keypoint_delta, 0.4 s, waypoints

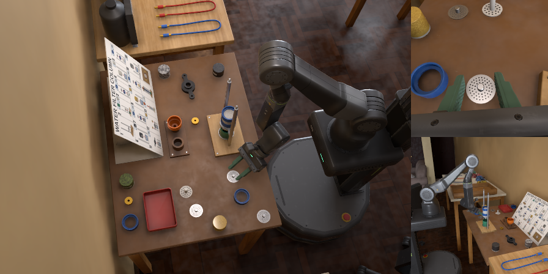R 160 1454 542, -63 68 -38, -52 0 86, 42. Base. Camera 1499, 3 90 43, 100 -3 0

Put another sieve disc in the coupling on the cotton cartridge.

R498526498500499501500499501 B500500500
